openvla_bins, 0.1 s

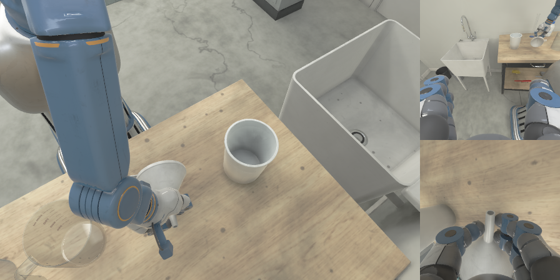R -83 149 580, 26 33 91, -88 46 8, 12, tips 0 -19 115, 15 15 118, -15 16 118. L -191 -726 760, 62 78 8, -73 61 -31, 115, tips 0 72 116, 15 -71 117, -15 -71 117. Camera 695, 5 -47 -88

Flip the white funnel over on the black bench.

129 131 131 137 122 137 0 128 128 128 128 128 128 128 128 128 128 128 128 128 128 128 255 128 128 128 128 128 128 128 128 128
